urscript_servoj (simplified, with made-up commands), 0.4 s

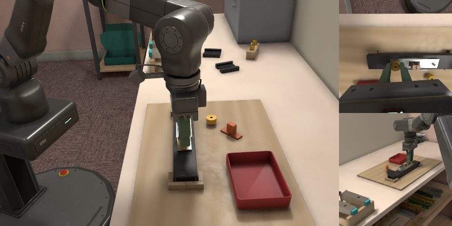R joints 7 50 52 0 78 147, 686 -149 73, 0 0 -100, -44 90 0, 24. Torso joints 344. Camera 889 -666 482, -35 77 -53, 92 38 -6
servoj([0.1307, 0.8710, 0.9054, -0.0054, 1.3670, 2.5600])
rq_move(199)
set_torso([0.344])

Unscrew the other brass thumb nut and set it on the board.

servoj([0.1321, 0.8708, 0.9041, 0.0007, 1.3702, 1.9247])
rq_move(213)
